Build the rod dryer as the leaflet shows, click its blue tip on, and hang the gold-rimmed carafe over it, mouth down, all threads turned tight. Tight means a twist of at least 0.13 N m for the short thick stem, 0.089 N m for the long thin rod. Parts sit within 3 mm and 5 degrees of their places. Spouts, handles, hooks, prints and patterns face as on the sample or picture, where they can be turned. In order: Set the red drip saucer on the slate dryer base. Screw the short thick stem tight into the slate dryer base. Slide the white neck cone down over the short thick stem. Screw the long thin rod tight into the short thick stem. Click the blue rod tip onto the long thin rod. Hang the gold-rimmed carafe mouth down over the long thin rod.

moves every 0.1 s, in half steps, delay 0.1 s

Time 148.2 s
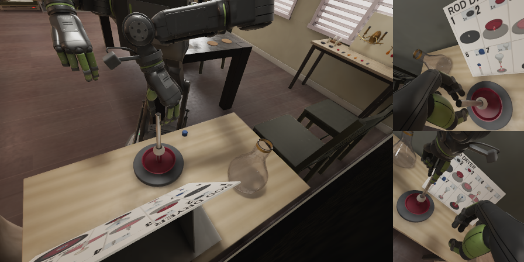C546 R434569366499600500554500416020t515530624i524564625m506564625r490540566l479539559e353537419 L484589349479598506406479527023t515472624i524434625m506434625r490460565l479461559e538522385

L501498506500390500500
L498498505498390501500
L498498505500392500500e477510492
L500498504500392500500
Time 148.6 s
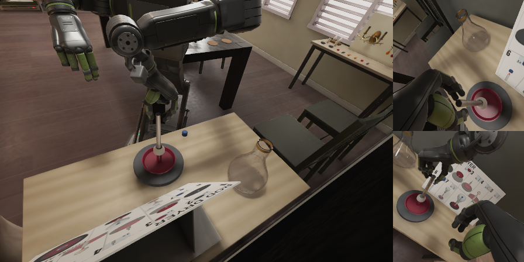C546 R434569366499600500554500416020t515530624i524564625m506564625r490540566l479539559e353537419 L484589350482598489416479450023t515472624i524434625m506434625r490460566l479461560e531524383

L499496503499392498500
L497498503500392500500
L497500503498392501500
L499498503500390500500e527500506
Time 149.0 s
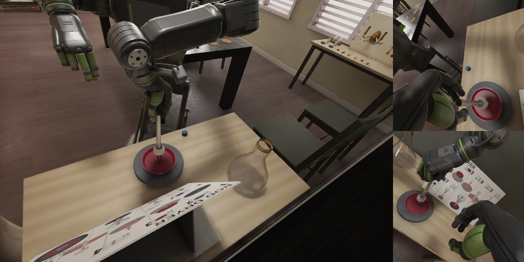C546 R434569366499600500554500416020t515530624i524564625m506564625r490540566l479539559e353537419 L484589349496598479479479405023t515472624i524434625m506434625r490460566l479461560e533526383

L499498503500390500500
L498498501500392500500
L498498501500392500500
L498496501499390498500
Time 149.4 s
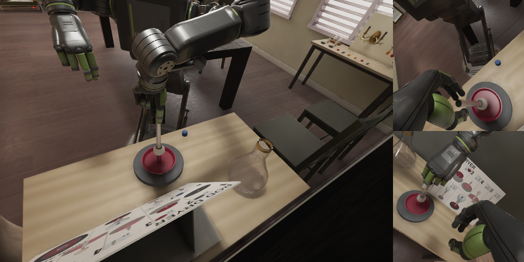C546 R434569366499600500554500416020t515530624i524564625m506564625r490540566l479539559e353537419 L484590349512598483556479419023t515472624i524434625m506434625r490460566l479461560e542525385

L498498501500390500500e544474527
L499498498498392501500
L499498498498392501500e541476530
L500498500500390500500
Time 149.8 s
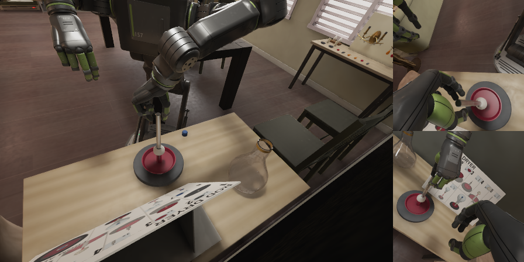C546 R434569366499600500554500416020t515530624i524564625m506564625r490540566l479539559e353537419 L484589349521598495595479476023t515472624i524434625m506434625r490460566l479461560e549520390

L502498499500400500500t500496500i499505500m501505500
L500496500500432500500
L498498501500464500500i500505500m500505500
L500498500500486500500t500497500i500505500m500505500
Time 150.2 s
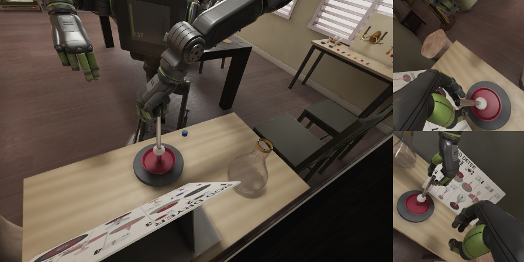C546 R434569367499600500554500416020t515530624i524564625m506564625r490540566l479539559e353537419 L484589349519598508591479536015t515468624i523439625m507439625r490460566l479461560e552511397

L501498502500498500500i500505500m500505500
Lt500497500i500504500m500504500
Lt500499499i500501499m500501499
Lt500492498i499504498m499504498r500500498l500500499
Lt501485495i498507497m499507496r500500497l500500497
Lt502482494i498509497m499509496l501500497
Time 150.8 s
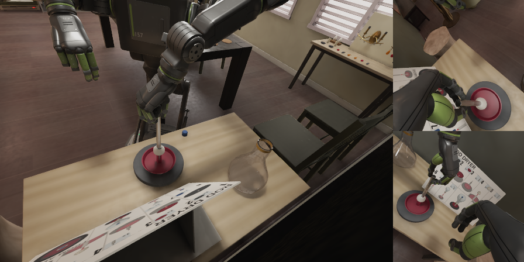C546 R434569366499600500554500416020t515530624i524564625m506564625r490540566l479539559e353537419 L484589349519598509590479537009t515466624i524443625m506442625r490460565l479461559e552510397

Lm500510496r500500497
Lr500500497l501499497
Lt501486495i499507497m500508496
L502498504r500500497l500500498
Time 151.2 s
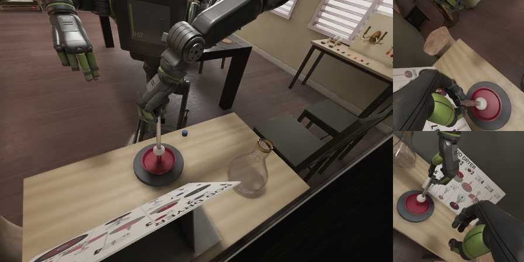C546 R434569366499600500554500416020t515530624i524564625m506564625r490540566l479539559e353537419 L484589349519598508590479537007t516465624i523443625m506442625r490460562l479461556e552510397

Lr500499497l500500498
Lt501485495m500509496l500500498
L502498504500502500500
L500498504500532500500t501484494i498508497r500499498l500499499
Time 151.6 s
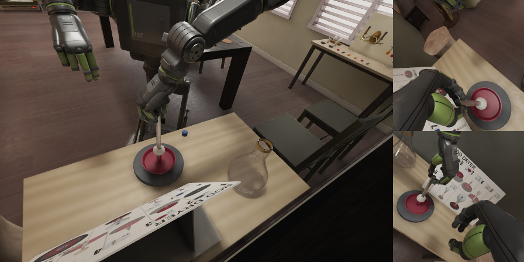C546 R434569366499600500554500416020t515530624i524564625m506564625r490540566l479539559e353537419 L484589349519598508591479537007t516465624i524443625m506442625r490459558l479460553e552511397

L499498507500574500500m499510495l500499499
L501498506500598500500
L501496506500606500500r499499499l500499499
L501496506500606500500
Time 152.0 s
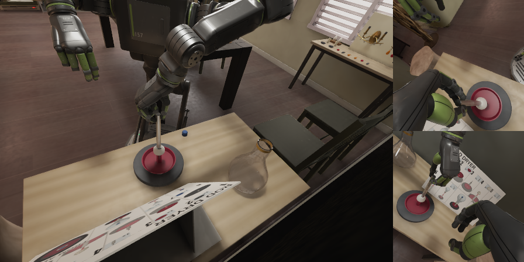C546 R434569366499600500554500416020t515530624i524564625m506564625r490540566l479539559e353537419 L484590349521598497597479484007t516465623i524443625m506442625r490458557l478459552e551521391

L501496506500606500500
L502496506500606500500
L502496506500606500500
L504496505499606498500e444504481
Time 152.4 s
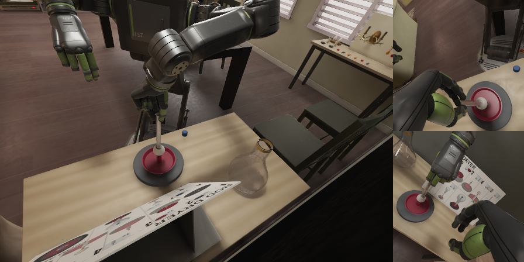C546 R434569366499600500554500416020t515530624i524564625m506564625r490540566l479539559e353537419 L484590349513598484564479426007t516465623i524443625m506442625r490458556l478458551e545526386

L504496505499606498500
L503496503499604498500
L505496502500604500500
L505496502500606500500
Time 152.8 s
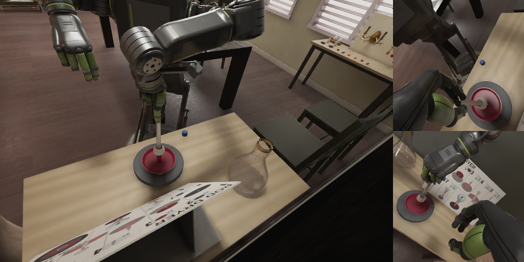C546 R434569366499600500554500416020t515530624i524564625m506564625r490540566l479539559e353537419 L484590349497598479483479404007t516465624i524443625m506442625r490458556l478458551e534528382

L505496502500606500500e478486501
L504496500500604500500e484468509
L504496500500604500500
L504496500500604500500
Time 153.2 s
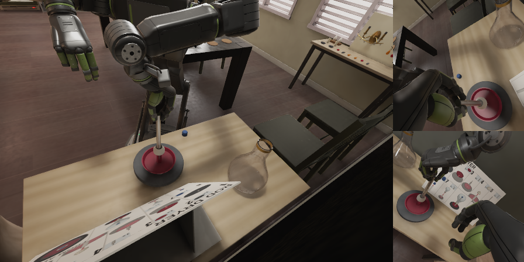C546 R434569366499600500554500416020t515530624i524564625m506564625r490540566l479539559e353537419 L484590349483598488420479444007t516465624i524443625m506443625r490458556l478458551e531523383

L504496500500604500500e521488508
L504496498500606500500
L504496498500606500500t500484494r500499499
L502496499501604502500e543496514
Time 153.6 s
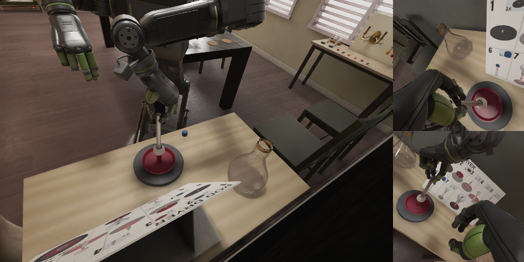C546 R434569366499600500554500416020t515530624i524564625m506564625r490540566l479539559e353537419 L484590349480598504404479518007t516465624i523443625m506443625r490458556l478458551e537522385

L502496499501604502500
L500498500501606502500
L500498500501606502500
L498496501501604502500
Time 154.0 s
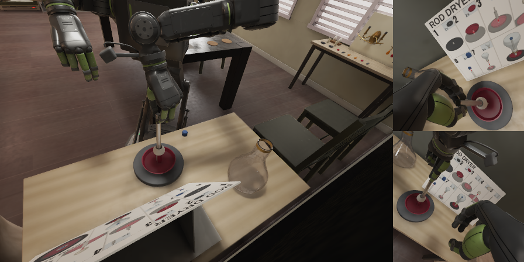C546 R434569366499600500554500416020t515530624i524564625m506564625r490540566l479539559e353537419 L484590349489598518445479581007t516465624i524443625m506443625r490457556l478458551e548523389

L499496503501604502500
L499498503502606504500
L497498503502606504500
L498496505501606502500
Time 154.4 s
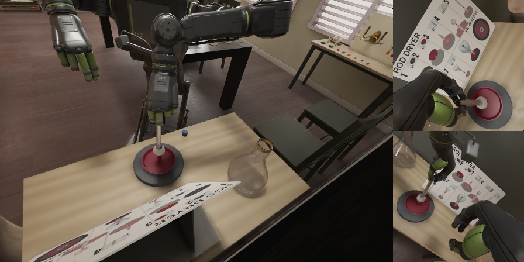C546 R434569366499600500554500416020t515530624i524564625m506564625r490540566l479539559e353537419 L484590349504598521518479596007t516465624i524443625m506443625r490457556l478458551e559529392

L498496505501604502500t499484494
L497496503502574504500e512518502
L499496503502532504500
hold
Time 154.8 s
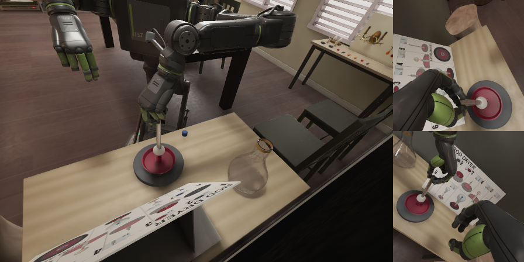C546 R434569366499600500554500416020t515530624i524564625m506564625r490540566l479539559e353537419 L484590349516598514571479567007t516465623i524443625m506443625r490457556l478458551e562533393

hold
L499496503501496502500t498486495i499508498m500508496
L500496504500494500500t499493498i499504499m500504498
L502496504500488500500t500501500i500499500m500499500
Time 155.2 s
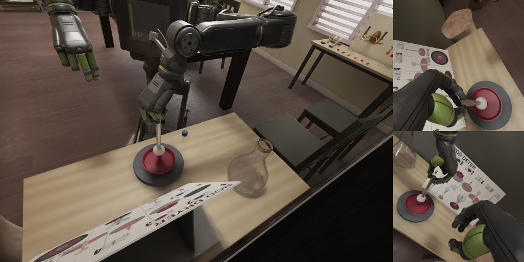C546 R434569366499600500554500416020t515530624i524564625m506564625r490540566l479539559e353537419 L484590349515598514571480568007t515465623i524443625m506443625r490457556l478458551e562533393

L501496502502474499500t501503500i500497500m500498500
L503498501502442499500t501504500i500495500m500496500
L503498501500414500500t500506500i500494500m500493500r500501502l500501501
L503498503499398498500t499504500i499493499r500502506l501502505
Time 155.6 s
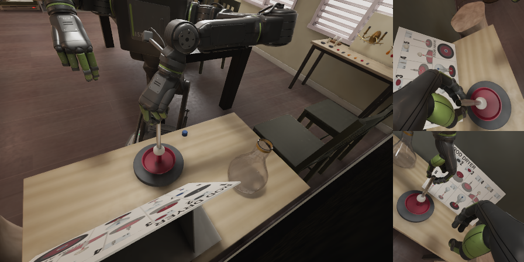C546 R434569367499600500554500416020t515530624i524564625m506564625r490540566l479539559e353537419 L484589349509598519546479586015t516468624i524439625m506439625r490457556l478458551e561530393

L503498503499392498500t499502501i500496500r500501505l500501504e457466486
L503498501500390500500i500499500m500499500r500501503l500501503
L503498501500390500500r500502504l500500502
L503498503499390498500
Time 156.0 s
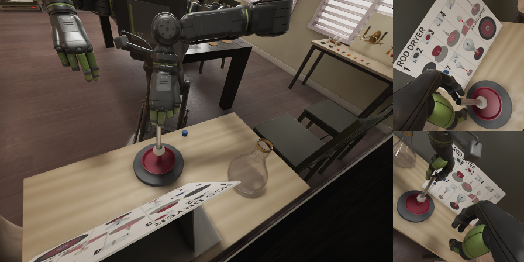C546 R434569366499600500554500416020t515530624i524564625m506564625r490540566l479539559e353537419 L484589349493598520471479593023t515472625i524434625m506434625r490459561l478460555e551524389

L502498506499390498500t500501500l501500502e437486479
L501498506500390500500r500500502
L501498506500390500500l500500502
L502498506500390500500r500499501l500500502
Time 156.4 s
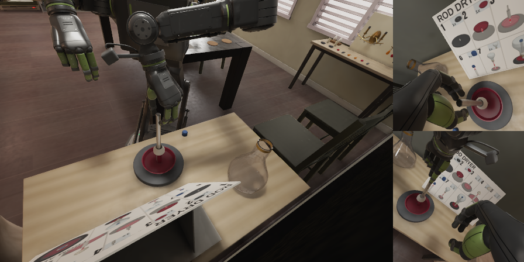C546 R434569366499600500554500416020t515530624i524564625m506564625r490540566l479539559e353537419 L484589349480598509412479542023t515472625i524434625m506434625r490461565l478460557e539523385

L500498504499392498500r500499501e458504488
L500498504499392498500e458492494
L500498504500390500500e466490497
L498496505498390501500
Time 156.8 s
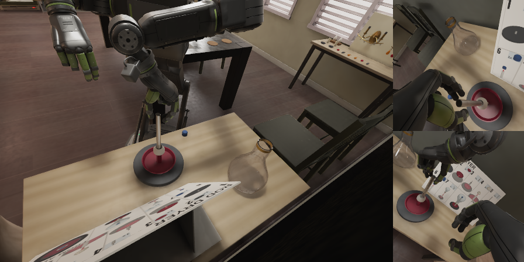C546 R434569366499600500554500416020t515530624i524564625m506564625r490540566l479539559e353537419 L484589349481598492409479464023t515472625i524434625m506434625r490460566l478460559e531522384

L498496505498392501500
L500498504500392500500
L499500503500392500500
L498500501500392500500
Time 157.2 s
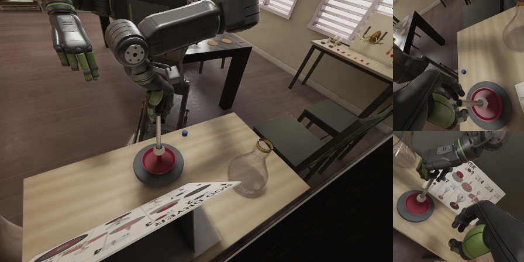C546 R434569366499600500554500416020t515530624i524564625m506564625r490540566l479539559e353537419 L484589350493598480464479409023t515472625i524434625m506434625r490460566l478460559e532524383

L498498501500392500500
L499498503500390500500
L499496503500390500500
L498496501500392500500
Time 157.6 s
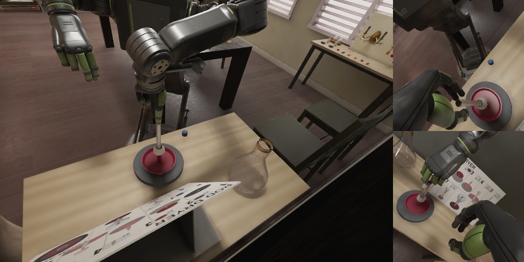C546 R434569366499600500554500416020t515530624i524564625m506564625r490540566l479539559e353537419 L484590349510598481542479412023t515472625i524434625m506434625r490460566l478460559e541524385

L498498501500392500500
L499498498500392500500
L500498500499390498500e543480529
L500498500499390498500
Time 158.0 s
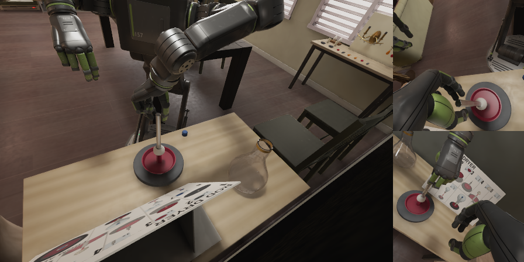C546 R434569366499600500554500416020t515530624i524564625m506564625r490540566l479539559e353537419 L484589349520598494593479470023t515472625i524434625m506434625r490460566l478460559e551520391

L500498500498394501500t500494500i500504500m500504500
L500498500498422501500m500505500
L498498501500454500500t500494500i500504500
L498498501500480500500t500495500i500504500m500505500
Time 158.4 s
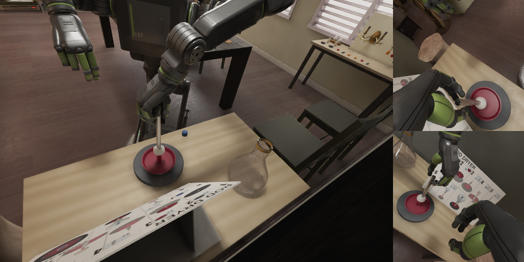C546 R434569367499600500554500416020t515530624i524564625m506564625r490540566l479539559e353537419 L484589349520598508592479533015t515468625i524438625m506438625r490460566l478460559e552511397

L500498500500496500500t500495500i500504500m500505500
L501498502t500499499i500504500m500505500
L501498502500502500500t500496498i500500499m500501499
Lt501488496i499503499m500504498r500500498l501500499
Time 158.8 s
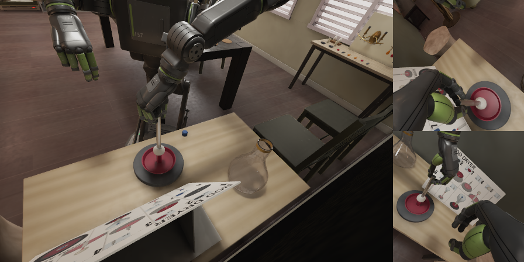C546 R434569366499600500554500416020t515530624i524564625m506564625r490540566l479539559e353537419 L484589349519598509590479537009t515466625i524441625m506441626r490460566l478460559e552511397

Lt501484495i499504498m500506497r500500497l501500497
L502496504498506501500i499505499
L500496504500540500500i499505498m500507496r500500497l501500498
L498498505500580500500r500500497l501500498
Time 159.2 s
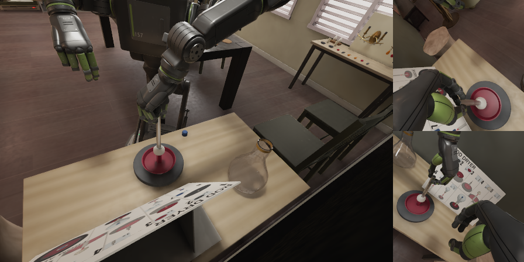C546 R434569366499600500554500416020t515530624i524564625m506564625r490540566l479539559e353537419 L484589349520598507592479532008t516463624i524441625m506440626r490460563l479460557e553513396

L498498505500602500500i499506498m499509496l500500498
L499496507500606500500t501485495r500500497l500500498
L499496507500606500500t501484494i499506498m499510496l500500498
L498496505500606500500i498507498r500499497l500499498
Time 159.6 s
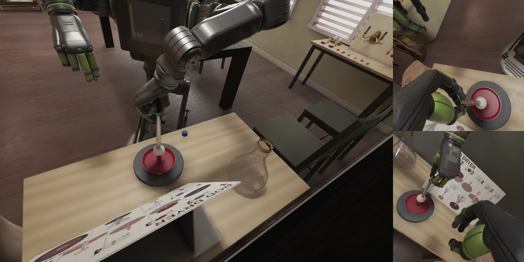C546 R434569366499600500554500416020t515530624i524564625m506564625r490540566l479539559e353537419 L484590349520598492590479462007t516463624i524442625m505441625r490460560l479460554e549524389

L501496506500606500500t501482493m500510495l500499498
L501496506500606500500r500499498l500499498
L502496506500606500500r500499498e446506480
L502496506499606498500t500482493l500499499
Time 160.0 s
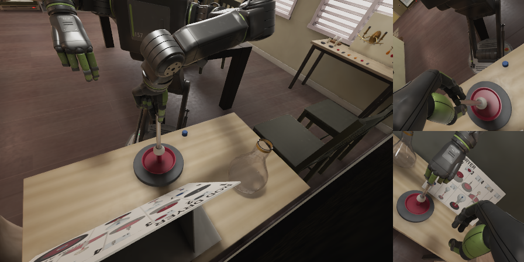C546 R434569366499600500554500416020t515530624i524564625m506564625r490540566l479539559e353537419 L484590349508598481536479409007t516463624i523442625m505442625r490459557l478459552e539528383

L502496506499606498500
L503496503499606498500r499498499
L503496503500604500500
L503496503499606498500e480478504
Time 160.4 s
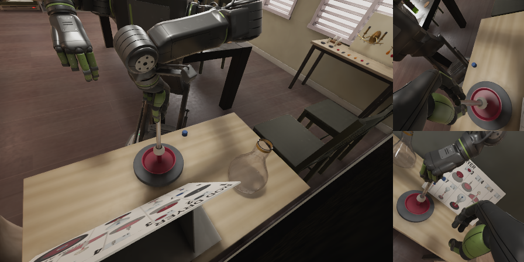C546 R434569366499600500554500416020t515530624i524564625m506564625r490540566l479539559e353537419 L484590349493598480470479407007t516464624i523442625m505442625r490458556l478458551e533528382

L505496502497606499500e485462511
L505496502497606499500
L505496502500606500500
L504496500500606500500
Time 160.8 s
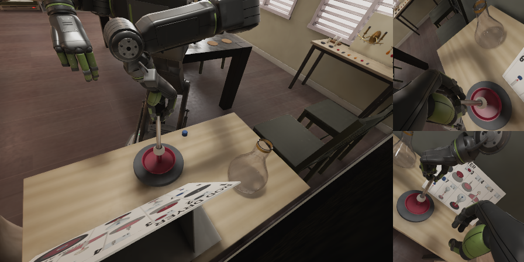C546 R434569366499600500554500416020t515530624i524564625m506564625r490540566l479539559e353537419 L484590349481598490413479455007t516464624i523442625m506442625r490457556l478458551e531523383

L504496500498606501500e529488512
L504496500498606501500
L504496500498606501500
L502496499498606501500
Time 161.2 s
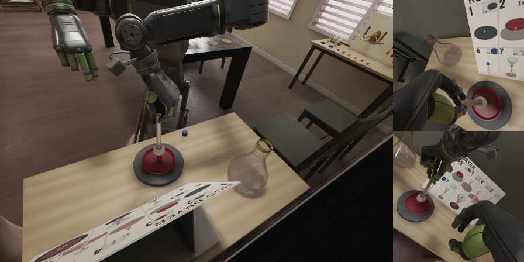C546 R434569366499600500554500416020t515530624i524564625m506564625r490540566l479539559e353537419 L484590349480598509411479539007t516464624i523442625m506442625r490457556l478458551e540522386

L502496499498606501500
L502496499498606501500t499482493
L500498500499606503500
L500498500501606502500
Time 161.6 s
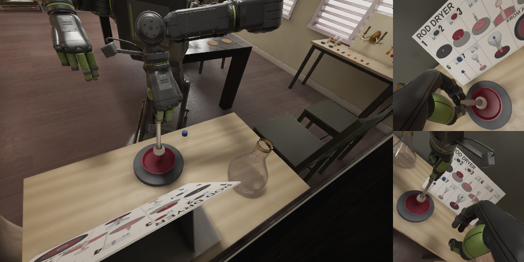C546 R434569367499600500554500416020t515530624i524564625m506564625r490540566l479539559e353537419 L484590349492598520464479591007t516464624i523442625m506442625r490457556l478458551e552525390

L499496503501606502500
L499496503499608503500
L499496503499608503500e534522514
L497496503499602503500
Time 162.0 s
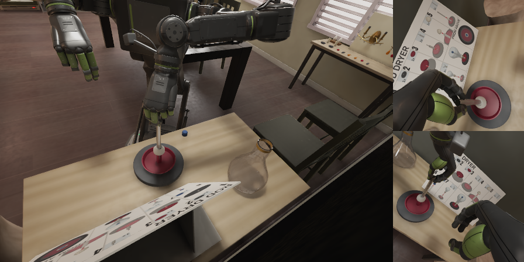C546 R434569366499600500554500416020t515530624i524564625m506564625r490540566l479539559e353537419 L484590349509598520540478589007t516463624i523442625m505441625r490457556l478458551e561531393

L499496503499566503500t498482493i499507497
L499496503499526503500
hold
hold
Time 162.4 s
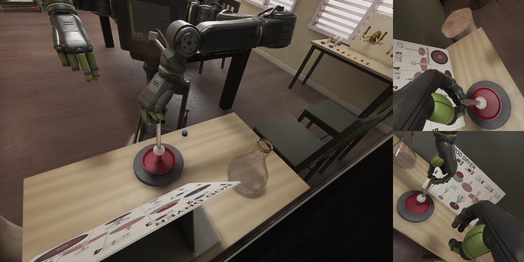C546 R434569366499600500554500416020t515530624i524564625m506564625r490540566l479539559e353537419 L484590349515598515571479567007t515463624i524442625m505441625r490457556l478458551e562533393

hold
hold
hold
L498494501
hold
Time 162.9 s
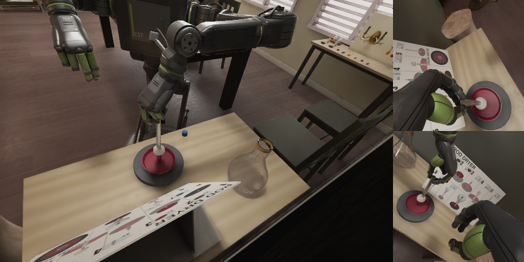C546 R434569366499600500554500416020t515530624i524564625m506564625r490540566l479539559e353537419 L484590349515598514571479567007t515463624i524443625m505441625r490457556l478458551e562533393

hold
L498494501500498500500t499490497i499503499m500506498
L498494501500494500500t500499500i500501500m500501500
L500494500500488500500t500502500i500498500m500498500
